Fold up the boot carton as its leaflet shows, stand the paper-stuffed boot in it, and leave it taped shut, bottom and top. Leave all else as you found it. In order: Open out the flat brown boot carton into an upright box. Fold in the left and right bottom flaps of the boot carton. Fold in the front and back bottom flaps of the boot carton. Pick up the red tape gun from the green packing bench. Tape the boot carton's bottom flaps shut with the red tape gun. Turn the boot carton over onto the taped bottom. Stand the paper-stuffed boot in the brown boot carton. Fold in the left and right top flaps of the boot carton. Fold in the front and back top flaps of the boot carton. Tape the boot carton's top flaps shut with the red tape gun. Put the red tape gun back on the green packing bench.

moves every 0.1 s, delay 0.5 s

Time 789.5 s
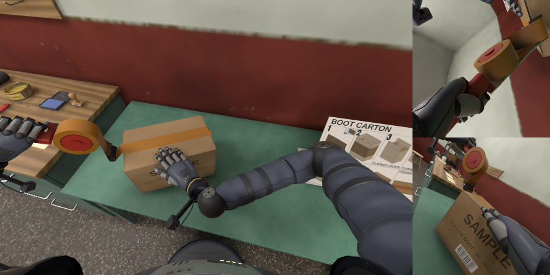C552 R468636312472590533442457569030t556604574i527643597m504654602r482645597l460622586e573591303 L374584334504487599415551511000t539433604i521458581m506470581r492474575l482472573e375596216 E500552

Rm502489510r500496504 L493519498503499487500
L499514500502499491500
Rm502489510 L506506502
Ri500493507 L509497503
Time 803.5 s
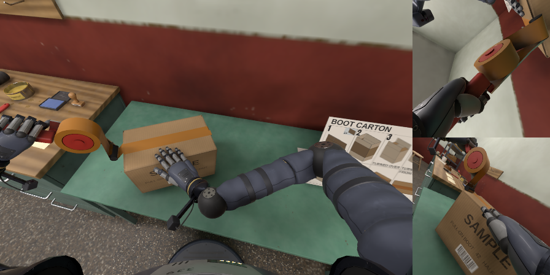C552 R468636312472590533442457569029t556604574i527643597m504654602r482645597l460623585e573591303 L375582334506485599416552513000t539432604i521458581m506470581r492474575l482472573e375597217 E500552

hold
hold
Rm501488512
Rm501489511r500497504
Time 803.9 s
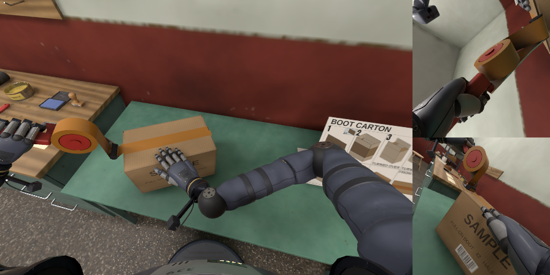C552 R468636312472590533442457569029t556604574i527644597m504653602r483645597l460623585e573591303 L373583334505483598418556514000t539432604i521458581m506470581r492474575l482472573e376599217 E500552

Rm501488512 L499499500
Rm501488511 L499499500499500498500
hold
Rr500497504
Rm501488512 L496507500501499495500
L489521498503498487500
Ri500495505 L485533496504498482500
Rm501488512r500497503 L483536496505498481500
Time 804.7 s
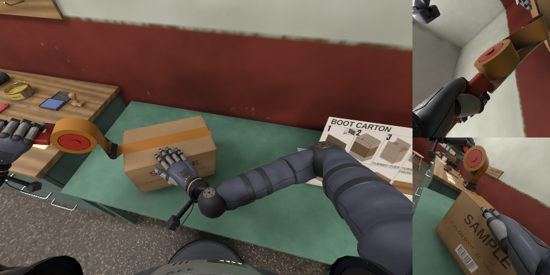C552 R468636312472590533442457569029t556604574i527643597m504653602r482645597l460623585e573591303 L373583334505483598419557514000t539432604i521458581m506470581r492474575l482472573e376599217 E500552

L485536497505498481500
Ri500495506 L488537498505499481500
L492535498504499482500
L495531499503499484500
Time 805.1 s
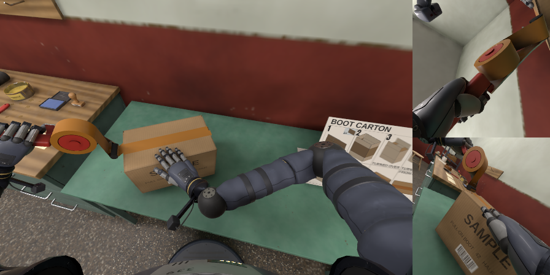C552 R468636312472590533442457569029t556604574i527643597m504653602r482645598l460623585e573591303 L371587333502481598423563514000t539432604i521458581m506470581r492474575l482472573e379603218 E500552

L500522501502500488500
Ri501496505 L507510503
Rm502488511 L509501503
Ri501495506
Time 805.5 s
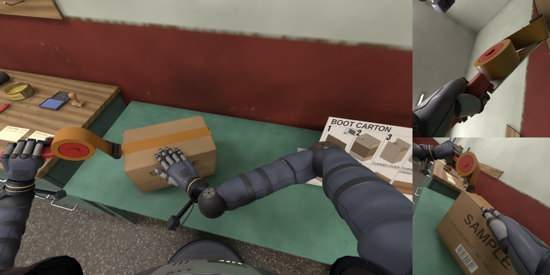C552 R468636312472590533442457569029t556604574i527643597m504653602r482645598l460623585e573591303 L364603331494474596442579518000t539432604i521458580m506470581r492474575l482472573e388613225 E500552

Ri500492508 L504500502
Ri501496504m502489511
Ri500492507r501498503 L501500502500499498500
Ri501495504
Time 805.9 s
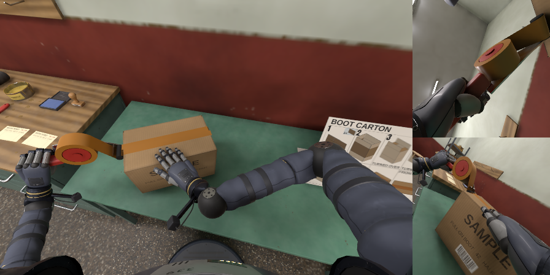C552 R468636312472590533442457569029t556604574i526644597m504653602r482645598l460623585e573591303 L364612331490471595455587521000t539432604i521458580m506470581r492474575l482472573e394617230 E500552

Ri501496504 L502499501
Rr501497503
Ri501495505r500496504
Ri501496505 L501496502
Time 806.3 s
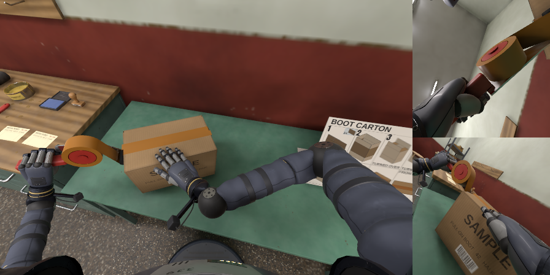C552 R468636312472590533442457569029t556604574i526643598m504653602r482645598l460623585e573591303 L365612331490471595454586521000t539432604i521458580m506470581r492474575l482472573e394618230 E500552

Rr500498502 L501490503
L501484503
Ri500495505r500497503 L501482502
Ri500496504 L500486502
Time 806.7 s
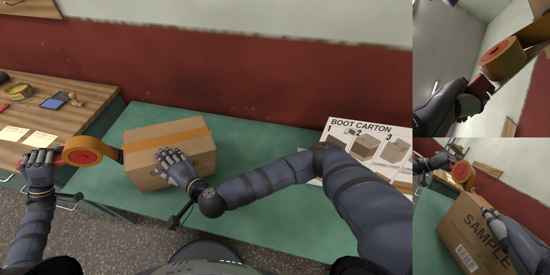C552 R468636312472590533442457569029t556604574i527644596m504653602r483645597l460623585e573591303 L365612331490471595454586522000t539432604i521458580m506470581r492474575l482472573e394618230 E500552

hold
Ri500495505
hold
hold
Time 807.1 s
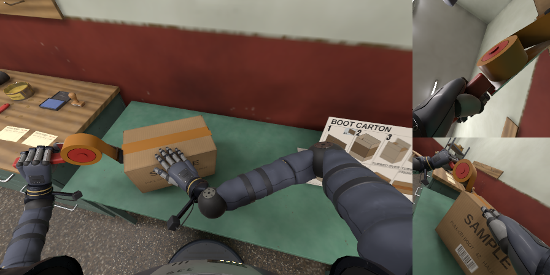C552 R468636312472590533442457569030t556604574i527644597m504654602r482645597l460623585e573591303 L365609332490471595454586521000t539432604i521458580m506470581r492474575l482472573e394617229 E500552

L501507501
L501515501
L502519501
L501519501
L501519502
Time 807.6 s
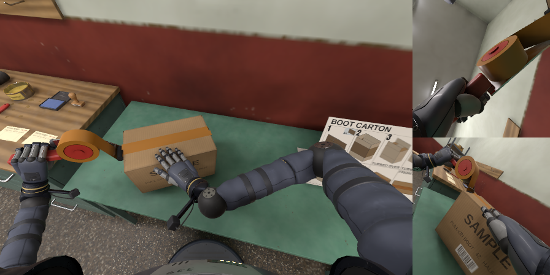C552 R468636312472590533442457569029t556604574i527643597m504654602r482645597l460623585e573591303 L365605332490471595454586521000t539432604i521458580m506470581r492474575l482472573e393617228 E500552

Rm502488511 L502515502499500500500
Ri501495506 L508492502498500509500
L513467503497499518500
L517455503496499523500
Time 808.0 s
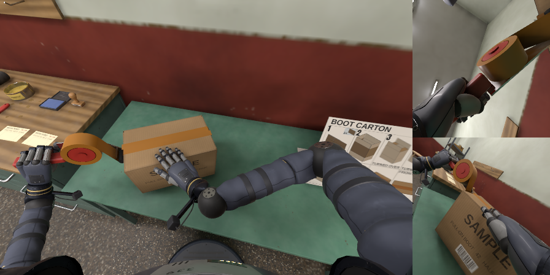C552 R468636312472590533442457569029t556604574i527643597m504654602r482645597l460623585e573591303 L365611332490471595454586521000t539432604i521458580m506470581r492474575l482472573e394618230 E500552

L520456504494500524500
Ri500495505r500497504 L523459506493500524500
Rm501488511 L525459507493500524500
L521457506493500521500
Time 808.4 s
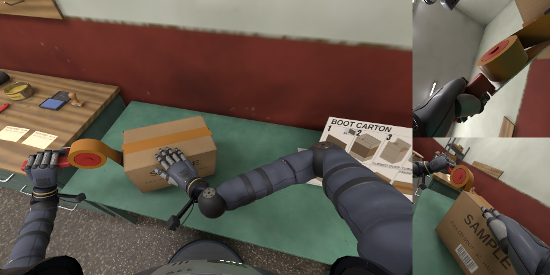C552 R468636312472590533442457569029t556604574i527643597m504653602r482645597l460623585e573591302 L367614332492471595449583521000t539432604i521458580m506470581r492474575l482472573e394617231 E500552

Rr500498503 L516454505494501518500
Rm501488512r500497503 L513453504495501517500
Rm501487512r500496504 L511452504495500515500
Rr500495505 L509451503497500508500
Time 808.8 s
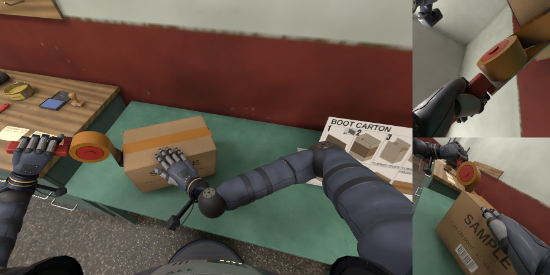C552 R468636312472590533442457569029t556604574i527643597m505653602r482645597l460623585e573591303 L375596334501477597422560515000t539432604i521458580m506470581r492474575l482472573e384608221 E500552

Rm501488512r500497503 L508451503
L507452503500500496500
L506455502501500494500
L503472501501500495500
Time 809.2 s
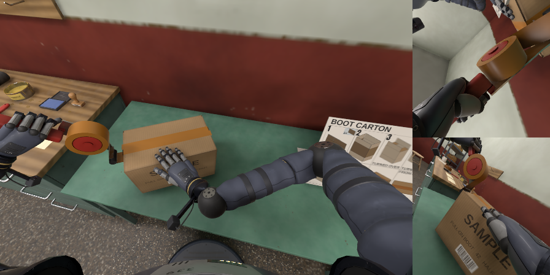C552 R468636312472590533442457569029t556604574i527643597m504653602r482645598l460623585e573591303 L383578337507486599407535511000t539432604i521458580m506470581r492474575l482472573e372593216 E500552

hold
L499499500
hold
R502505499m502488511
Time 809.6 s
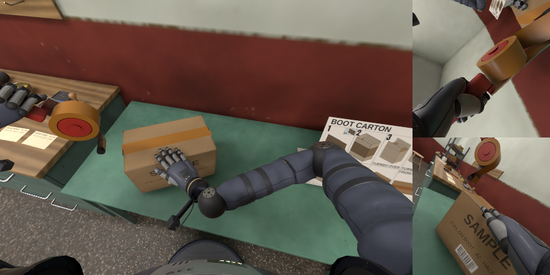C552 R468636312472590533442457569029t556604574i527643597m504653602r482645598l460623585e573591303 L387557338508489599405529511000t539432603i521458580m506470581r492474575l482472573e366582217 E500552

R502488499
R504467499495502495500i500496505e495477514
R512452500494507490500i500500501m501491508r500501499e488466520 L501499500
R521446500492512484500i500503496m499504497r500502498e483461522 L504501499499500497500
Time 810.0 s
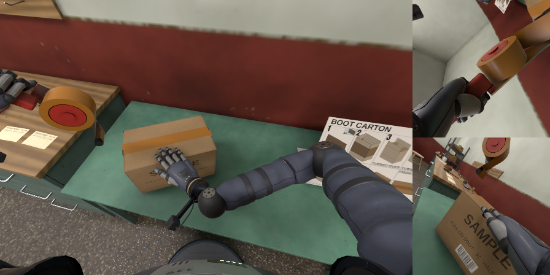C552 R468636312472590533441457569029t556604574i527643597m504653602r482645597l460623585e573591303 L388550338507488599406532511000t539432603i521458580m506470581r492474575l482472573e365581217 E500552

R529448500490514481500i500503496m498509492r500502497e485461518 L521510494494500489500e504505489
R534452503488513483500m499510491e494464513 L540520489489499480500e511512481
R539461509486509490500i500502498m499507493r500501499e519472503 L551524486486499475500
R544470515483504497500e547480492 L553524486486499474500
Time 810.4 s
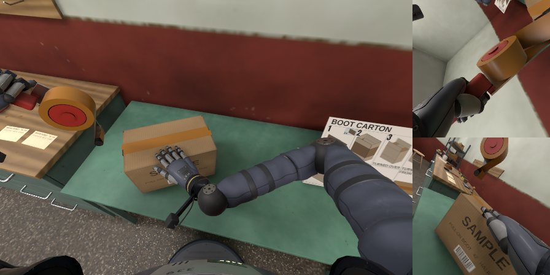C552 R469630311475592530441461571022t556604574i527639601m506643611r482642600l460623585e573587305 L388550338507488599406532511000t539432603i521458580m506470581r492474575l482472573e365581217 E500552

R548480521481498506500 L550525488487500475500
R550488525481495512500 L545526491488501476500
R549498527482492514500 L539528495488502476500
R546507527484490515500 L536532499488503476500
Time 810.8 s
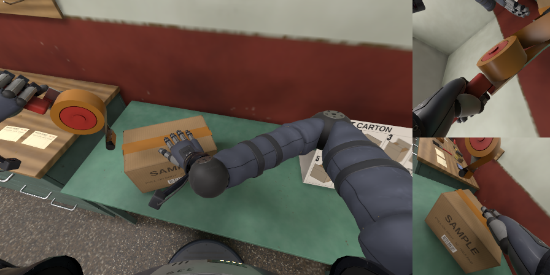C552 R482609312502598519449484585027t556604574i527643598m505650606r482644598l460623585e569571312 L396555336505495600411546507000t539432603i521458580m506470581r492474575l482472573e368583213 E500552

R541519524487488513500 L531539507489506475500
R537529522491487509500 L529544514491508476500
R533540519495485505500 L535539513491507485500
R531545516499483502500 L543529506491505495500
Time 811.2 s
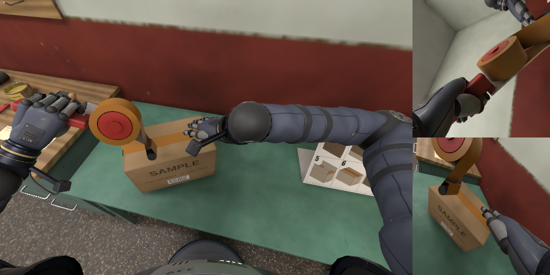C552 R500600318497600493448504586029t556604574i527644597m504653602r482645597l460623585e595567303 L416567331506512599433574495000t539432603i521458580m506470581r492474575l482472573e376595208 E500552

R533543513504482500500 L545518499492503502500
R536535511508482499500 L544511494493501506500
R542524510512481498500 L546507492492500508500
R548515509516479497500 L549506491492500510500
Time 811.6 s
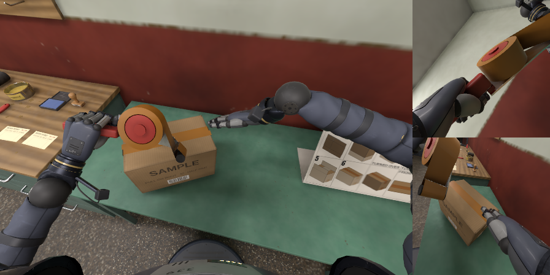C552 R518607328482594472433510574029t555604574i527644597m504653602r482645597l460623585e613570286 L431584334519522596461591486000t539432604i521458580m506470581r492474575l482472573e389609211 E500552

R553507508520479496500 L551506490491500512500
R552502507521481496500e518488477 L552508488490499512500
R533500504513488497500 L549510487488500511500
R512499502 L544512486486500509500
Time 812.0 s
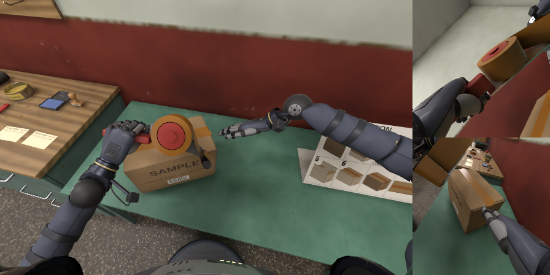C552 R533624334489595471416507555029t555604574i527644597m504653602r482645597l460623585e615575280 L450594334522533592460589478000t539432604i521458580m506470581r492474575l482472573e395616215 E500552

R500500501501499499500 L536516486485501507500
L531519486483501506500
L526523484480501504500
L522525483478501502500
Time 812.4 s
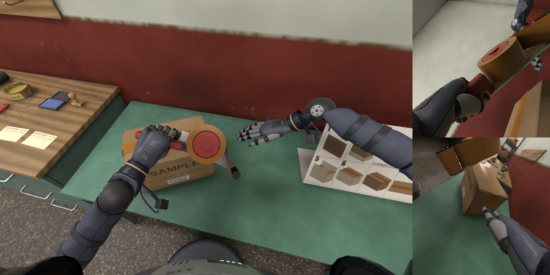C552 R554628339499600496404500529029t555604574i527644597m504653602r482645597l460623585e622572271 L471598330514547587446577467000t539432604i521458580m506470581r492474575l482472573e403622223 E500552

L516529482476501500500
L510532482475501498500e508501508
L504536482473500496500e497499508
L499538482472500495500e493498507
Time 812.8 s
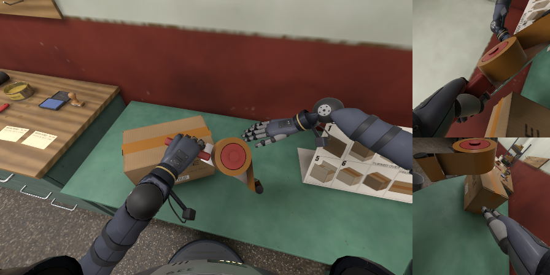C552 R558628339500600500403500525029t555604574i527644597m504653602r482645597l460623585e623571270 L488606324506565575436561453000t539432604i521458580m506470581r492474575l482472573e417628231 E500552

L498540481471500495500e495499503
L498540482471500495500
L499541484474500496500
L499541487479500496500
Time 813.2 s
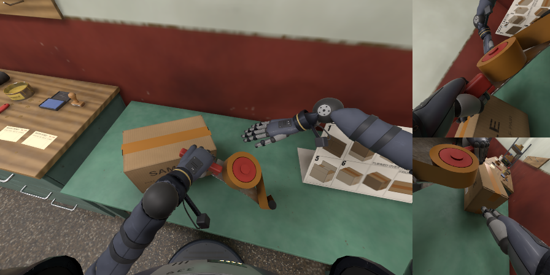C552 R557628339500600500403500525029t555604574i527644597m504653602r482645597l460623585e623571270 L495619315505587550434540437000t539432604i521458580m506470581r492474575l482472573e424630234 E500552

L499541491487500497500
L499540496494500498500
L499538499
L500534499
